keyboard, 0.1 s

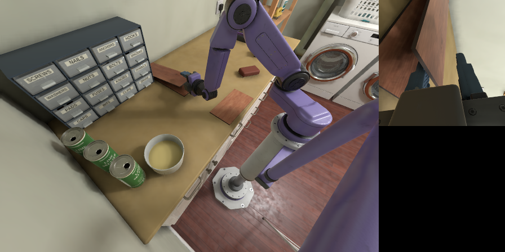R -23 443 610, -48 28 83, -18 -96 22, 42. Camera 501, 0 82 58, 100 0 0

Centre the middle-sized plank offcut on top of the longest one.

> a1 f3 w1 k3 l2 x1
